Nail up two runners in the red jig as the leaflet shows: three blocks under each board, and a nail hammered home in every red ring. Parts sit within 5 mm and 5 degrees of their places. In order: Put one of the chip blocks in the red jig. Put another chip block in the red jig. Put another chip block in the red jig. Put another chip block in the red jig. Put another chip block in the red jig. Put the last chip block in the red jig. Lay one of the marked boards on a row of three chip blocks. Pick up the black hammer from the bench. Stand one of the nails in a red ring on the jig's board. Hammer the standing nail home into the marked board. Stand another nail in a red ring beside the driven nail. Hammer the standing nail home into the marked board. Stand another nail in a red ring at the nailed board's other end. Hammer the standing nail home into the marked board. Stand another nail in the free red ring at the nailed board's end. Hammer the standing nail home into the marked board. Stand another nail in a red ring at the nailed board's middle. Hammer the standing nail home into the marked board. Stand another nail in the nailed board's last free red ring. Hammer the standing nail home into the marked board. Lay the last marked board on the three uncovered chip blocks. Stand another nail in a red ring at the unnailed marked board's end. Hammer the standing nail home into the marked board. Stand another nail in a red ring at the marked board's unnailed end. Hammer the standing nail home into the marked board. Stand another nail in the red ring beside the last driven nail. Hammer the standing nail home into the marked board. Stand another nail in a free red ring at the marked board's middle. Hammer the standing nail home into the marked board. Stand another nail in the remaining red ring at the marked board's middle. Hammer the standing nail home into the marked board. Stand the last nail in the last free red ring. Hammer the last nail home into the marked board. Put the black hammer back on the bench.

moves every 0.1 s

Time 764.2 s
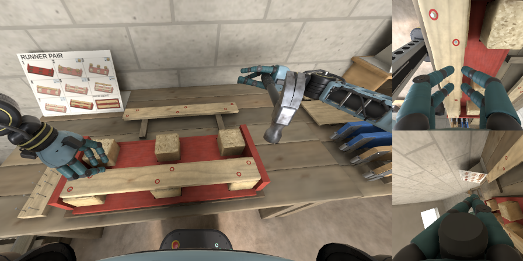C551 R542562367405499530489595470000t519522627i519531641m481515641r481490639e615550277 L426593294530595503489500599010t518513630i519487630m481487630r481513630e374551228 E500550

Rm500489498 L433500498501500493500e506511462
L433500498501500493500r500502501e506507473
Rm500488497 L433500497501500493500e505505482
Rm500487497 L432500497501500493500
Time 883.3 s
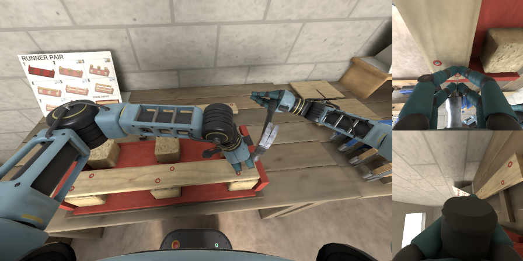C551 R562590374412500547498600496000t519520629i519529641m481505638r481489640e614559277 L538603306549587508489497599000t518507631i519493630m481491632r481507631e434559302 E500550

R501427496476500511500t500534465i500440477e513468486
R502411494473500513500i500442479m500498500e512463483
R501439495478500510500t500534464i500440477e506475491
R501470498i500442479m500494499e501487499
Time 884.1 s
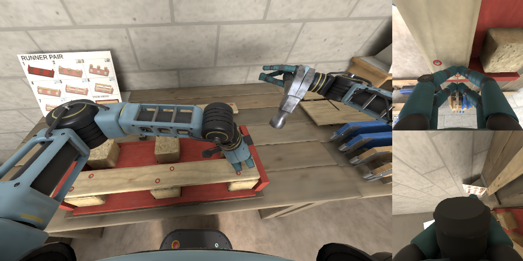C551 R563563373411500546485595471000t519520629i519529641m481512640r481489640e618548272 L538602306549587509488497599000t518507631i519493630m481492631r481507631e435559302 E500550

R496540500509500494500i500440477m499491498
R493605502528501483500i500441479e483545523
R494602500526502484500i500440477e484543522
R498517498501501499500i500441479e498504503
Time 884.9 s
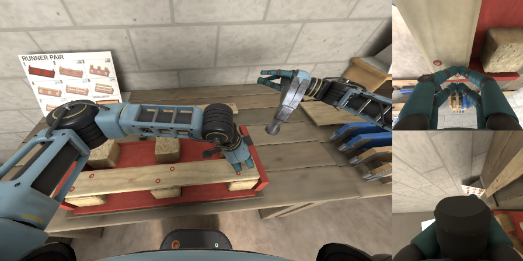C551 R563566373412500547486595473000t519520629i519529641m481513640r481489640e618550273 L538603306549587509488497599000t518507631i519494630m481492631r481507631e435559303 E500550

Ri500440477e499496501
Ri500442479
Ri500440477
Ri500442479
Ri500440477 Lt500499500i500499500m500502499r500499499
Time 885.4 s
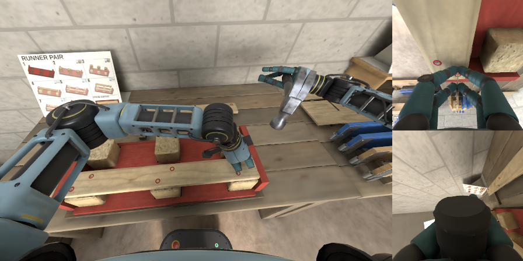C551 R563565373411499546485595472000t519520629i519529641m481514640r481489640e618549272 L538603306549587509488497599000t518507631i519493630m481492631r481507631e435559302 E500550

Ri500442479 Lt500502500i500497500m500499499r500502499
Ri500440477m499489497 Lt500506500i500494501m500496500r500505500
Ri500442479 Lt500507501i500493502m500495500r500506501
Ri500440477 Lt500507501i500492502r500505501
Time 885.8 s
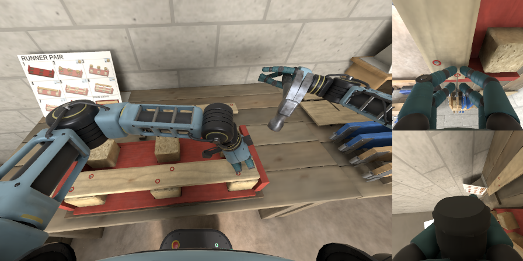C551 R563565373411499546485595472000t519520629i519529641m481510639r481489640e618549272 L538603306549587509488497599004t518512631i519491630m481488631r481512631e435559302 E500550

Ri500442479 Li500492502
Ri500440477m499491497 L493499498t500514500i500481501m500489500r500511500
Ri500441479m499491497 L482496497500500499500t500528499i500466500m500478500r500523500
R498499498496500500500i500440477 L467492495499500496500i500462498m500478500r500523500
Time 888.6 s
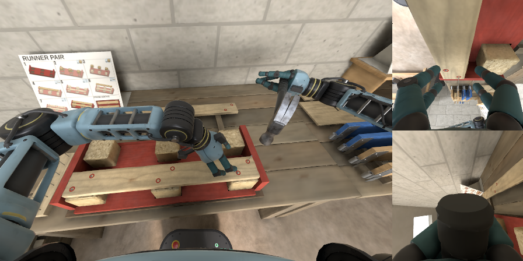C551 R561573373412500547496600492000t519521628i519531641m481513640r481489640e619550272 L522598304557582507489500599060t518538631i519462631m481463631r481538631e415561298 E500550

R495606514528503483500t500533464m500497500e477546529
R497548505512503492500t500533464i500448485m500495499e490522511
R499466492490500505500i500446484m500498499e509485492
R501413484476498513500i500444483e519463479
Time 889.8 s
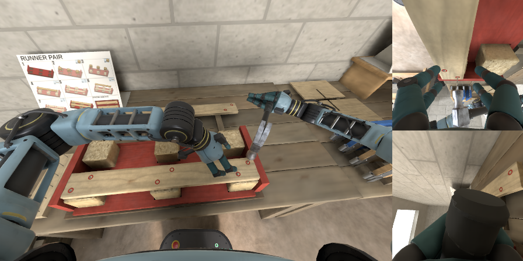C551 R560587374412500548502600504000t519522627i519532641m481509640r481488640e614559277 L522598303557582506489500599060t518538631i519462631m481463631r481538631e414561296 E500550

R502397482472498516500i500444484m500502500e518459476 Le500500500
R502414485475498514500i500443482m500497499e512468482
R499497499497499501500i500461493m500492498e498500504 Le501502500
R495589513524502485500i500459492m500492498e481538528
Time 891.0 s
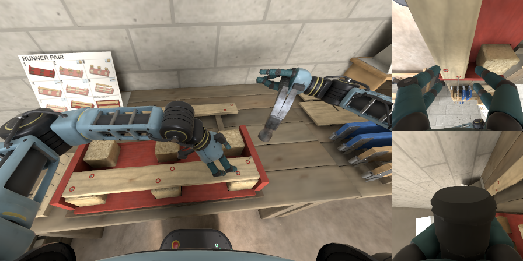C551 R561568371412500547493599487000t519523627i519532641m481513640r481489640e620549271 L522598304557582507489500599060t518538631i519462631m481463631r481538631e415561297 E500550

R495617516532503481500e474549536
R496589511524503486500i500454490m500496499
R500520502503502496500i500453490
R505460496483500505500i500448487m500501500
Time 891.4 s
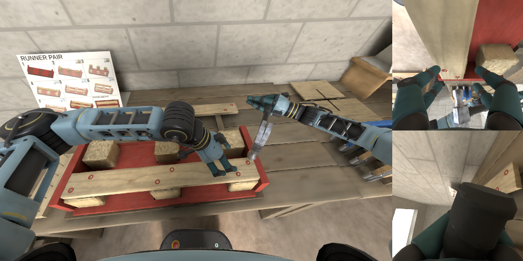C551 R560593374412501548505600506000t519523627i519533641m481508639r481487640e613560278 L522598304557582506489500599060t518538631i519462631m481463631r481538631e414561296 E500550

R507442495479499508500r500504499
R505456498484499506500i500444484
Ri500444484r500501500
Ri500440481
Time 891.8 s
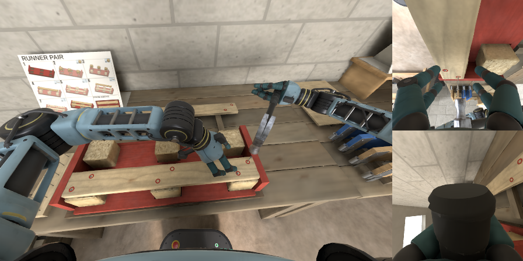C551 R562580374412503547499600491000t519523627i519532641m481516640r481490640e616553275 L522598304557582506489500599060t518538631i519462631m481463631r481538631e414561297 E500550

Rm500494499
Ri500438479m500493499
R496473493493500505500i500440480m500492499
R491431486486500513500i500438478m500491499e510479484
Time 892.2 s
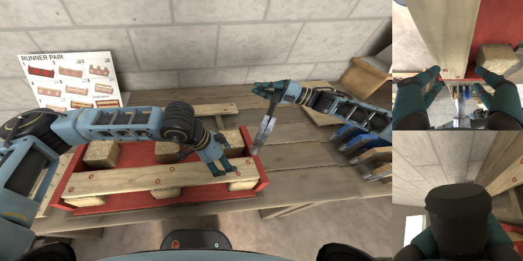C551 R561575373412502547497600491000t519522628i519531641m481518641r481490640e617553274 L522598304557582506489500599060t518538631i519462631m481463631r481538631e414561296 E500550

R488450488494500510500i500439479m500489498e508487488
R487534500516501496500i500438477m500490498e491519513
R490604511530502484500i500439479m500491498e475546533
R495596513526503485500i500438477m500494499e476544531
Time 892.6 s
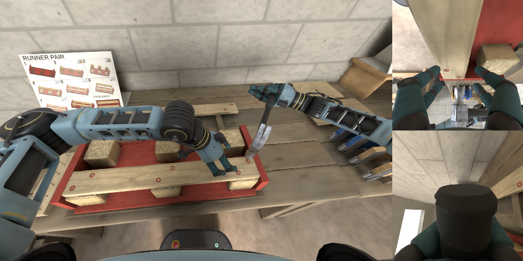C551 R558580374412496547498600505000t519522628i519531641m481510639r481490640e616556277 L522597304557582507489500599060t518538631i519462631m481463631r481538631e415561298 E500550

R499524504505502496500i500439479m500494499e494511508
R502428489478499511500i500438477m500501500r500499500e516468481 Le500500500
R504386481467497518500m500501500e523453472 Le500501500
R500459490488499506500i500448485m500500499e507484492
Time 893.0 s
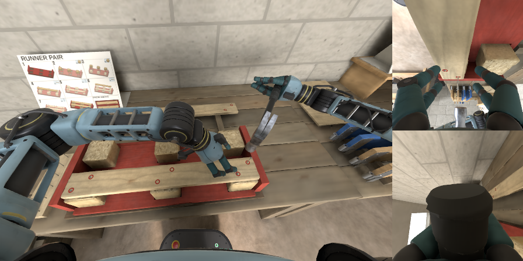C551 R559567372412495547491599493000t519521628i519530641m481513640r481489640e618553273 L522598304557582507489500599060t518538631i519462631m481463631r481538631e414561297 E500550

R496566506516502489500i500469495m500497500e482530524
R495603514526503484500i500466495m500497500r500501500e475546532
R497562509516502491500i500462494m500499500e484528519
R501464495489500506500i500458494e510483490
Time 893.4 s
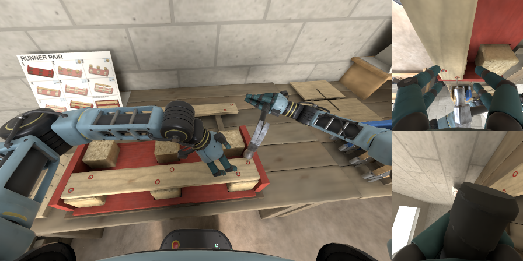C551 R557592374412496548502599512000t519524626i519535641m481510640r481488640e612561278 L522598304557582506489500599060t518538631i519462631m481463631r481538631e414561295 E500550

R503385482467497517500i500452491m500501500e523451471 Le500500500
R502420485479498511500i500449489e516467481
R498528501511501495500i500460494e490514513
R495601512528503484500i500465495m500493499
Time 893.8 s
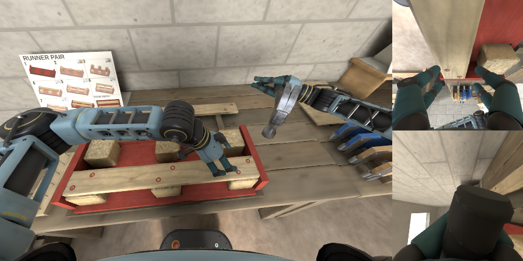C551 R559578374412496547497600502000t519524627i519534641m481513640r481489640e618552275 L522597304557582507489499599060t518538631i519462631m481463631r481538631e415561299 E500550

R496586513524502487500i500463494r500499500
R499503501501501500500i500459493m500496499r500501500
R502411487475498513500i500458494m500499500r500499500
R503393482472498516500i500454492r500502500e523454472 Le500499500
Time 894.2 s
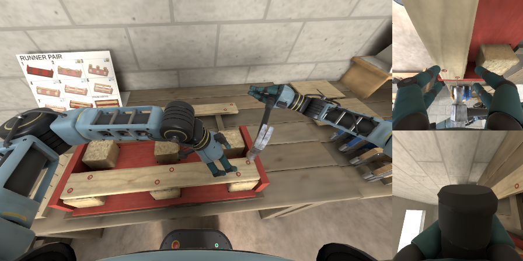C551 R558576373412495547495600500000t519524626i519535641m481516641r481488640e615557276 L522598303557582506489500599060t518538631i519462631m481463631r481538631e414561296 E500550

R500481494497500501500i500451491r500501500e502492498
R495580509521503487500i500468497m500492499r500501500e478534527
R495600514526503484500i500462495m500494499
R498544507511502493500i500459494m500499500
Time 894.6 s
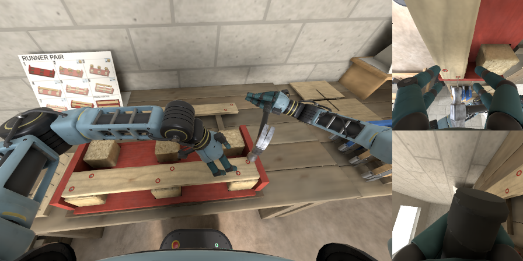C551 R558592375412495548502599515000t519525626i519537641m481510640r481487640e612560279 L522598304557582506489500599060t518538631i519462631m481463631r481538631e414561296 E500550

R502446492484499508500i500455493m500501500r500503499
R504384482468497518500i500452491r500504499
R501440489485499509500i500449490m500502500e512475487
R496547505514501492500i500462495m500494499e485523517
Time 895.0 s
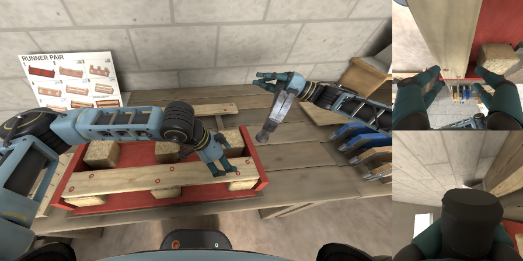C551 R559568372412494547490599493000t519524626i519535641m481517641r481490640e618551273 L522598304557582507489500599060t518538631i519462631m481463631r481538631e414561297 E500550

R494603513527503483500i500467497m500494499e473544531
R496576511i500460494
R500483498495500503500i500457493
R503395484470497516500i500454492m500498500
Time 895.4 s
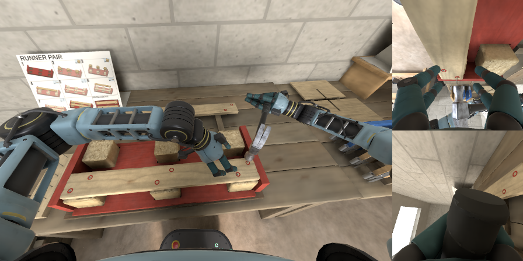C551 R558587374412495547499600508000t519525626i519536641m481512640r481488640e612561278 L522598303557582506489500599060t518538631i519462631m481463631r481538631e414561296 E500550

R503404483475498514500i500451490
R499504497503501498500i500449489e497502505
R495591511524503485500t500530466i500466496m500494499e475539529
R495593514525503485500i500460494m500497499e474541530
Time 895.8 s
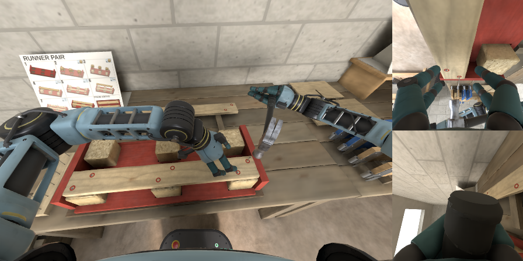C551 R559588375412495547501599511000t519525626i519536641m481512640r481489640e615557278 L522598304557582507489500599060t518538631i519462631m481463631r481538631e415561298 E500550

R498538504508502494500
R504475489485500502500t500529467i500453492
R507448482475500505500
R506455486480500505500i500447489r500502500
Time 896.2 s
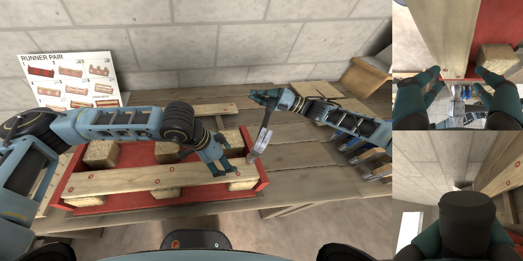C551 R560584372412501547499600497000t519525626i519536641m481514640r481489640e616556276 L522598304557582507489500599060t518538631i519462631m481463631r481538631e414561297 E500550

R502478494489500503500t500529468i500445487m500498500r500501500
Ri500443485m500493499
Ri500441484
R499497498m500491499
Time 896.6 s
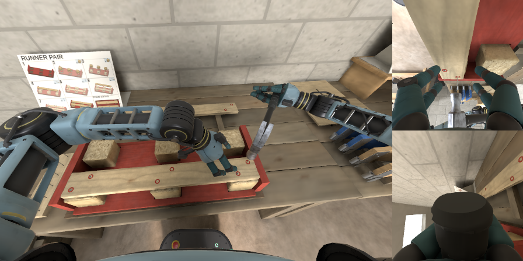C551 R560581372412501547498600494000t519523627i519533641m481516640r481490640e617554273 L522598304557582506489500599060t518538631i519462631m481463631r481538631e414561296 E500550

R498481497494499503500i500438480m500491499
R497441497487499511500t500531466i500440482m500489498e503480495 Le501500500
R495442500490499512500i500438479
R493516508510501499500t500532465i500438478m500486497
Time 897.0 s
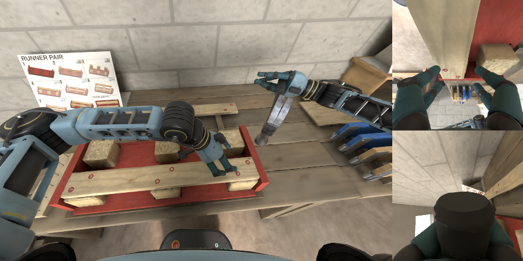C551 R560566372412496546489599489000t519522627i519532641m481513640r481490640e618550272 L522598304557582507489500599060t518538631i519462631m481463631r481538631e414561297 E500550

R492596514529503485500i500437478m500489498
R494603512528503484500m500492498e473548530
R497545504510502494500e488519513
R501446492483499508500m500500501e514470486
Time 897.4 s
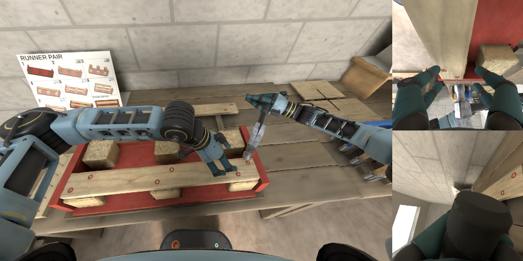C551 R558592375412496547501599512000t519522627i519532641m481504638r481488640e611562279 L522598303557582506489500599060t518538631i519462631m481463631r481538631e414560296 E500550

R504383483466497517500m500505501e525448471 Le500499500
R502440490484499508500m500504501e512475485
R497548504514501492500t500533464i500457490m500495499e485525517
R495604512527503484500i500460492m500496499e473548530
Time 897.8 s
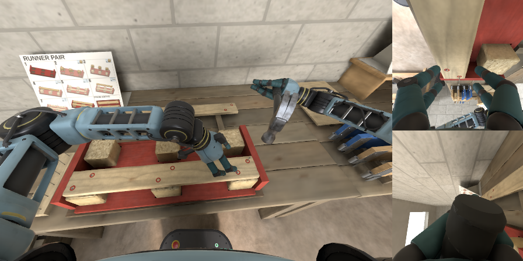C551 R559582376412496547498600505000t519523627i519533641m481510640r481489640e616554277 L522597304557582507489500599060t518538631i519462631m481463631r481538631e415560298 E500550

R496577510i500456491e479537521
R500483498495501503500i500452490e506491493
R503395486470498515500m500501500e525452473 Le501500500
R502404486475498513500i500446487e521457476
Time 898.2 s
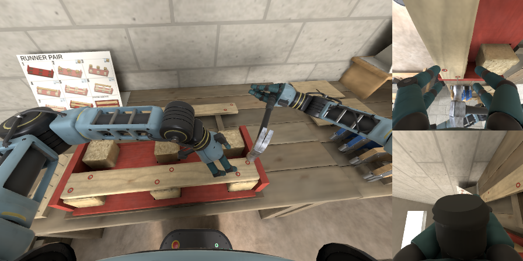C551 R559574374411495546493600497000t519523627i519534641m481517640r481489640e614556277 L522598303557582506489500599060t518538631i519462631m481463631r481538631e414560296 E500550

R498504498503501498500e497504504
R495592509524503485500i500461494m500496500e476542526
R496594512525503485500m500496500e475544527
R499525503506501496500i500458493m500498500e494512506
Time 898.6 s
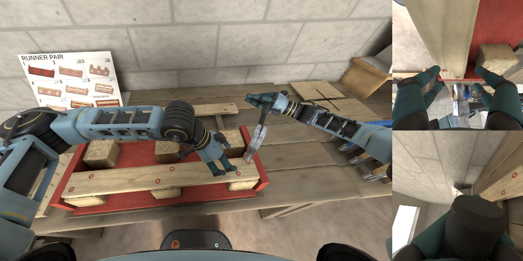C551 R558594376412496547503599515000t519525626i519536641m481512640r481489640e611561280 L522598304557582506489500599060t518538631i519462631m481463631r481538631e414560296 E500550

R502429490479498511500i500451490e518465482
R504387483468497517500i500448489e524450471
R500460492491499505500i500445487m500498499e507483492
R495564506518502489500i500462494m500492499e481532522
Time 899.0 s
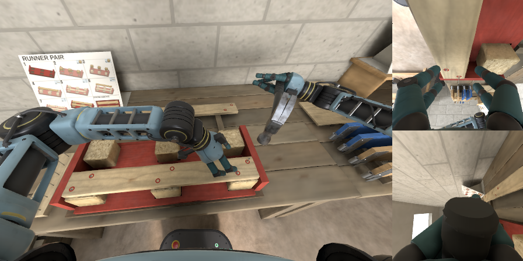C551 R559573374412496547493600497000t519524626i519534641m481512640r481489640e617551275 L522597304557582507489500599060t518538631i519462631m481463631r481538631e415560298 E500550

R495603512527503484500i500462495m500494499e472547531
R497561508516502491500i500456492m500499500e483529516
R501460495488500506500i500455493e512480488
R503383483467497517500t500529467i500449490e527448470 Le500500500
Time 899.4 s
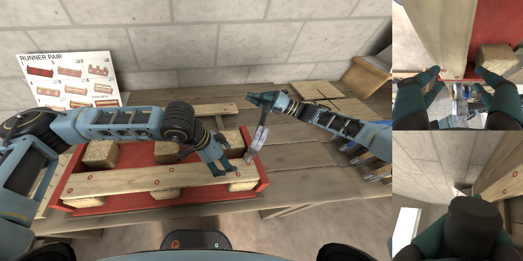C551 R558591375412496547501599510000t519525626i519536641m481511640r481488640e612560279 L522598303557582506489500599060t518538631i519462631m481463631r481538631e414560295 E500550

R502426487481498510500i500446488m500501500e515468482
R497534502511501494500i500455492m500493499e488520513
R494600511526503484500i500460494m500492499e473547531
R496581511522503488500i500457493m500498499
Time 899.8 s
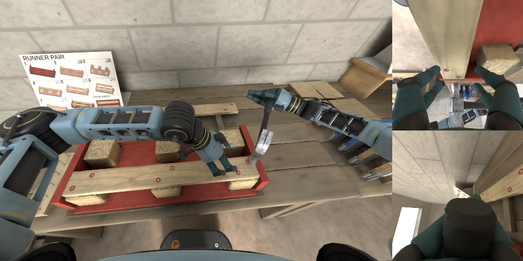C551 R559591376412496547502599513000t519524626i519535641m481511640r481489640e613559280 L522598304557582507489500599060t518538631i519462631m481463631r481538631e414560297 E500550

R500490500497501502500i500454491m500498499
R503397486471498515500i500451490m500501500
R502402485i500448489m500499500
R498501497503501498500t500530467i500447487e497500505
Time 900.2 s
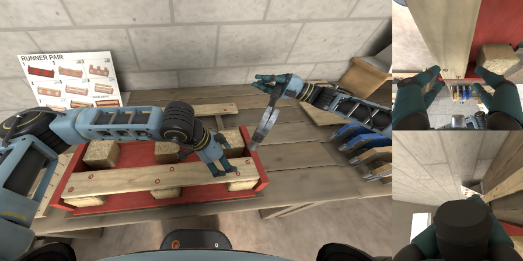C551 R560570374412496547492599494000t519524626i519534641m481516641r481489640e617552275 L522598304557582507489500599060t518538631i519462631m481463631r481538631e414560297 E500550

R495590509524503486500i500465496m500494499
R496594512525502486500i500462495m500496499
R499524504506501497500i500455492m500499500
R502423490478498512500i500452491
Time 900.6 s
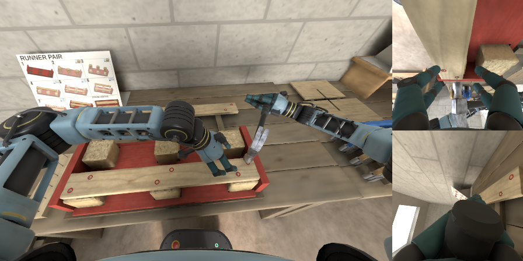C551 R559591376412496547501599512000t519525626i519536641m481511640r481489640e610562280 L522598303557582506489500599060t518538631i519462631m481463631r481538631e414560295 E500550

R503389483469498516500i500449489e525449472 Le500499500
R500470493494500503500i500447488m500498499e505486496
R495571507519502488500i500449488e478534524
R495600513526502484500i500446487m500494499e471548531
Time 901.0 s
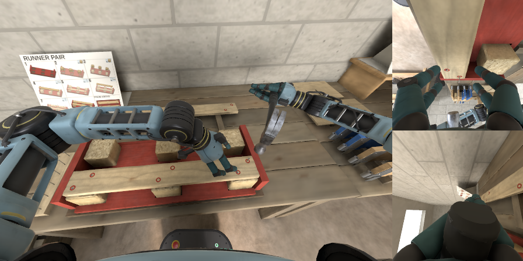C551 R559586377412496547501600510000t519524626i519534641m481510639r481489640e615555279 L522597304557582507489500599060t518538631i519462631m481463631r481538631e415560298 E500550

R498557507512502491500t500530466i500447488m500499500e485526515
R503489493488501501500i500442484e509486493
R506454482474500506500i500439482
R507455484477500506500t500531466i500437480
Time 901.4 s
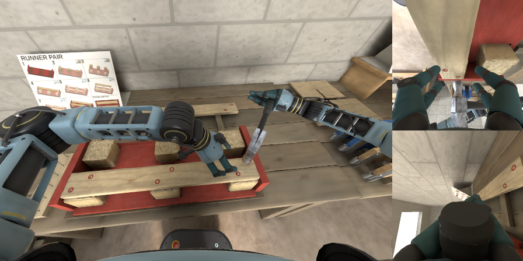C551 R560586374412501547500600497000t519523627i519533641m481514640r481489640e614557278 L522598304557582507489500599060t518538631i519462631m481463631r481538631e414560297 E500550

Ri500436479
Ri500437478m500494499
Rt500532465i500437478m500493499
hold
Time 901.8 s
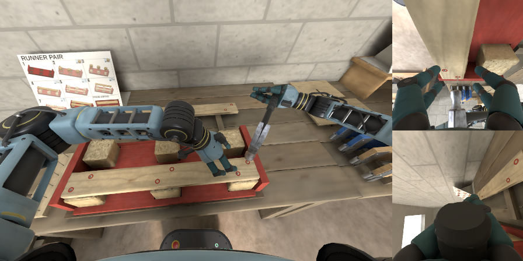C551 R561583373412502547499600493000t519522628i519531641m481518641r481489640e616554275 L522598304557582506489500599060t518538631i519462631m481463631r481538631e414560296 E500550

R498487497494499503500
R499450494488499509500
R499435494486499512500m500487498
R496500502505500501500m500486497e495505506
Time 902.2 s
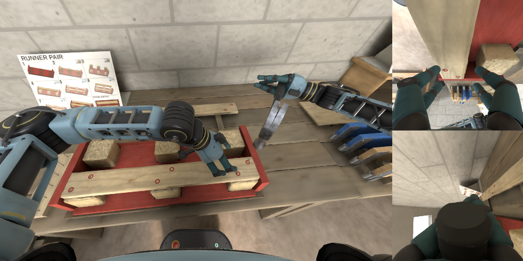C551 R561569372412498547491599487000t519522628i519531641m481516641r481490640e618550273 L522598304557582507489500599060t518538631i519462631m481463631r481538631e414560297 E500550

R493587510526502486500m500485497e476541530
R492608511529503483500m500489497e472550533
R495565506516503490500e483531518
R499482496494501502500m500499500e507490493
